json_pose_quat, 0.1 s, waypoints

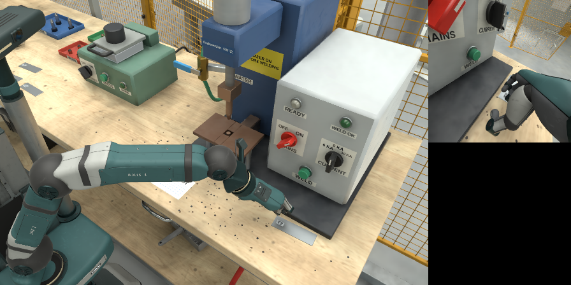R 539 433 934, -15 37 -92, 98 14 -10, 30, tips 16 16 107, 16 78 108, 6 43 74. Camera 770 -100 1673, -44 59 -68, 80 60 -1
{"arm": {"position": [0.539, 0.433, 0.934], "rotation": [0.184, -0.648, -0.733, -0.092], "gripper": 0.030, "thumb": [0.016, 0.016, 0.107], "index": [0.016, 0.078, 0.108], "middle": [0.006, 0.043, 0.074]}}

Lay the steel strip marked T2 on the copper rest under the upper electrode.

{"arm": {"position": [0.539, 0.436, 0.918], "rotation": [0.186, -0.650, -0.731, -0.093], "index": [0.015, 0.078, 0.108]}}
